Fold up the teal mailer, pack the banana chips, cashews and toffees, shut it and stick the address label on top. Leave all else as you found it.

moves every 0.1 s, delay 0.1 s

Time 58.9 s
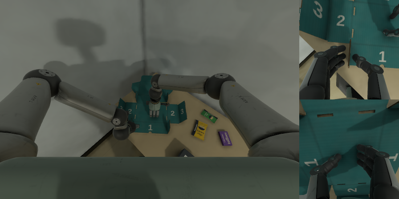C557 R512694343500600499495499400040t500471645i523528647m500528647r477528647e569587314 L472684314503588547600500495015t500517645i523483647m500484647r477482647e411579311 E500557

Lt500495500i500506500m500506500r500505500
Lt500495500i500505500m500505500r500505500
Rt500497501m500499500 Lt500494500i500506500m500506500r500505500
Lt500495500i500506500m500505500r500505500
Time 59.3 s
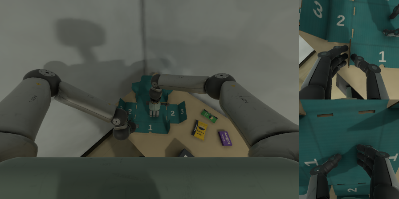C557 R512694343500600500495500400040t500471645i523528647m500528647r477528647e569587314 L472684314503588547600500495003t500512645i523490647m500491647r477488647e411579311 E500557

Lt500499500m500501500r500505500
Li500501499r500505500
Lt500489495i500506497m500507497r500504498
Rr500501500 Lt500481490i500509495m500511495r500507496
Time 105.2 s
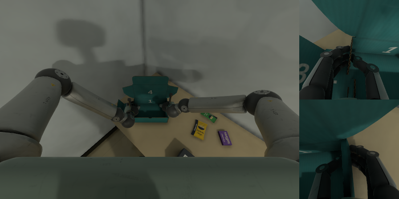C557 R535692356499579562600504496006t500487643i523509647m500510648r477512644e604593299 L472687354501560580600499500000t500508644i523495646m500494646r477492647e418580315 E500557

R498522494
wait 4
R499520494505498493500t500501500i500494498m500492497r500503502
R499515494504498493500t500499500m500493497
R499512494503498493500i500495498r500504502
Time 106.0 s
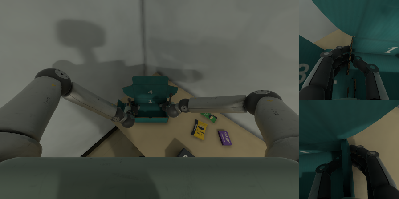C557 R535692355500579561600503496006t500486643i523509647m500510648r477512644e604593299 L472687354501560580600499500000t500508644i523495646m500494646r477492647e418580315 E500557

R498510495502498495500m500494498r500505502
R497509495503499498500
R497508496t500501500
R497508496t500500501 L499511494
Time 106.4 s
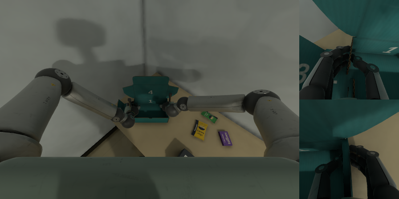C557 R536692354502580560600499498007t500484643i523508647m500509647r477511644e603593299 L473686354501560580600499500000t500508644i523495646m500494646r477492647e418580314 E500557

Ri500496499
Rr500506502
Rt500500499
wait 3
Rt500501500 L499511493
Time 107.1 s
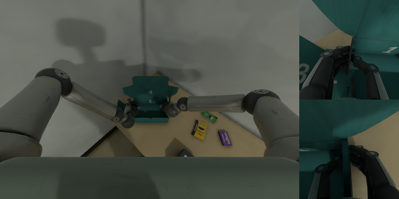C557 R536692354502580560600499498008t500483644i523508647m500508647r477512644e603593299 L473686353501560580600499500000t500508644i523495646m500494646r477492647e418580314 E500557

L499511492
Rm500496498 L499510492499501501500
L500511491
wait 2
L499511491
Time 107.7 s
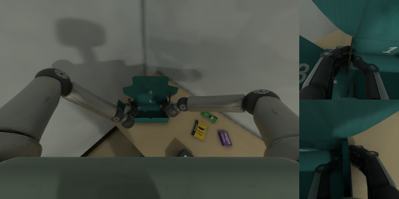C557 R536692354502580560600499498008t500483644i523508647m500508647r477512644e603593299 L473686353500561580600499500000t500508644i523495646m500494646r477492647e418580314 E500557

hold
hold
R499502498500500500500m500495498
R498504497499499499500t500502499
R497504497500499499500t500503499i500496498r500502501
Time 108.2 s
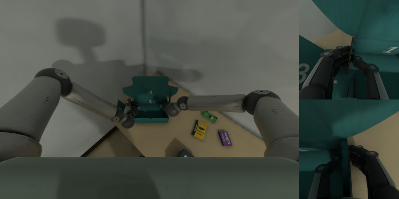C557 R536692354502581558600499498007t500483644i523507647m500508647r477513644e604593298 L473686353500561580600499500000t500508644i523495646m500494646r477492647e418580313 E500557

R497503497499500500500r500502502
R497503497499500500500
R497503497i500496499
hold
